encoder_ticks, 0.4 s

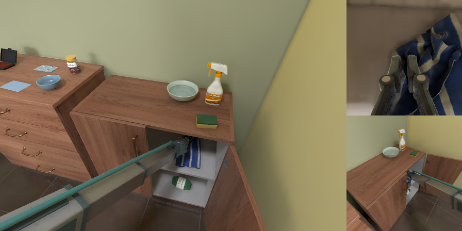R joints 24 64 220 215 55 -23 108, 968 -328 471, 80 -1 -60, 4 -100 6, 8. Torso joints 506. Base. Camera 180 -399 1360, 74 14 -65, 22 -98 3
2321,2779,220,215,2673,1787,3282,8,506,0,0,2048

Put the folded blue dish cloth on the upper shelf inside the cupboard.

2329,2780,222,217,2679,1780,3273,0,506,0,0,2048
